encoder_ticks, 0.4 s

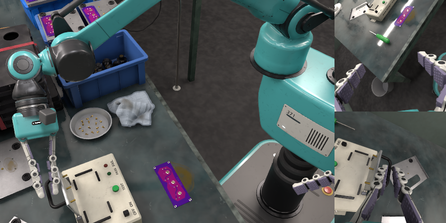R joints 22 59 117 48 83 79, 775 -278 929, 38 64 -67, 92 -33 21, 14. L joints 17 17 159 46 73 87, 458 123 934, 48 -58 -66, -86 -45 -24, 116. Torso joints 124. Camera 861 157 1568, -48 -47 -74, -71 71 1
2300,2724,3381,2593,2996,2949,14,2242,2236,3861,2574,2879,3037,116,124

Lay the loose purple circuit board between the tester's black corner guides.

2307,2621,3384,2594,3019,2956,23,2242,2236,3861,2574,2879,3037,116,124
